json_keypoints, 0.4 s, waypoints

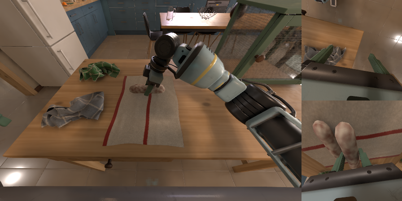R 572 19 860, -1 35 -94, -100 -1 0, 42. L 359 470 941, 0 0 -100, 0 100 0, 110. Base. Head 0 50. Camera 225 0 1192, 64 0 -77, 0 -100 0
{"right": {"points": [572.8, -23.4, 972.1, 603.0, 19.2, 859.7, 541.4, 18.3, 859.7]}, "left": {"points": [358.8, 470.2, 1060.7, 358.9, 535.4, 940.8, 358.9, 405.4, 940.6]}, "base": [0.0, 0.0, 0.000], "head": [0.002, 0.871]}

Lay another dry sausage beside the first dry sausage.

{"right": {"points": [572.9, -24.3, 967.3, 599.9, 18.4, 855.0, 544.6, 17.6, 855.0]}, "left": {"points": [358.7, 470.3, 1060.7, 358.8, 535.5, 940.8, 358.9, 405.5, 940.7]}, "base": [-0.1, -0.1, 0.000]}
